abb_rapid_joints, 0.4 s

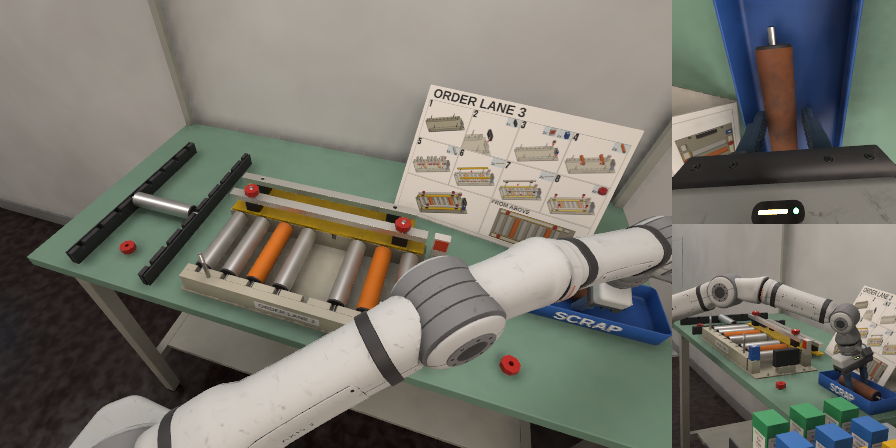R joints 47 61 41 15 67 34, 627 -539 20, 31 2 -95, -95 -7 -31, 43. Torso joints 387. Base. Camera 68 -235 616, 66 25 -71, 36 -93 1
MoveAbsJ [47.5,60.8,41.4,15.1,67.1,34.0], vmax, fine, tool0;
g_MoveTo 43.0;
Set_torso [387.1];
Set_base [0.0,0.0,0.0];

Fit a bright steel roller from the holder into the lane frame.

MoveAbsJ [47.6,60.0,41.7,15.1,67.6,34.0], vmax, fine, tool0;
